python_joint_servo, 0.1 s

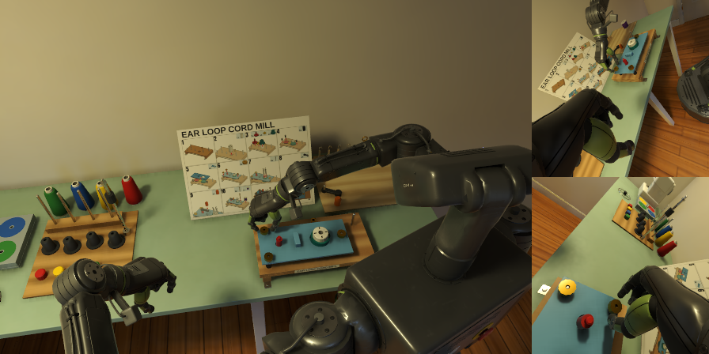R joints 85 14 -96 92 70 -48 25, 470 102 869, 0 -1 -100, 51 86 -1, 18, tips 15 24 124, 15 71 125, 7 44 74, -10 40 66, -21 39 60. L joints 76 99 -68 103 127 -80 -62, 332 432 996, -1 -1 -100, -40 92 0, 25, tips 15 -19 125, 15 -74 125, 7 -44 74, -10 -41 66, -21 -39 60. Torso joints 379. Base. Camera -144 405 1770, 63 -32 -71, -48 -88 -3
right.servo_j([1.477, 0.244, -1.683, 1.598, 1.216, -0.840, 0.440])
right.gripper.move(0.018)
right.move_thumb(0.015, 0.024, 0.124)
right.move_index(0.015, 0.071, 0.125)
right.move_middle(0.007, 0.044, 0.074)
right.move_ring(-0.010, 0.040, 0.066)
right.move_little(-0.021, 0.039, 0.060)
left.servo_j([1.332, 1.722, -1.188, 1.790, 2.211, -1.401, -1.085])
left.gripper.move(0.025)
left.move_thumb(0.015, -0.019, 0.125)
left.move_index(0.015, -0.074, 0.125)
left.move_middle(0.007, -0.044, 0.074)
left.move_ring(-0.010, -0.041, 0.066)
left.move_little(-0.021, -0.039, 0.060)
torso.move(0.379)
base.move(0.000, 0.000, 0.000)

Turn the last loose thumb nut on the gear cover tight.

right.servo_j([1.464, 0.239, -1.654, 1.477, 1.562, -0.807, -0.139])
right.move_thumb(0.016, 0.023, 0.124)
right.move_index(0.015, 0.070, 0.125)
right.move_middle(0.007, 0.044, 0.073)
right.move_ring(-0.010, 0.041, 0.065)
left.servo_j([1.334, 1.721, -1.184, 1.789, 2.211, -1.406, -1.081])
left.move_thumb(0.015, -0.019, 0.124)
left.move_ring(-0.010, -0.040, 0.065)
left.move_little(-0.022, -0.039, 0.059)
torso.move(0.377)
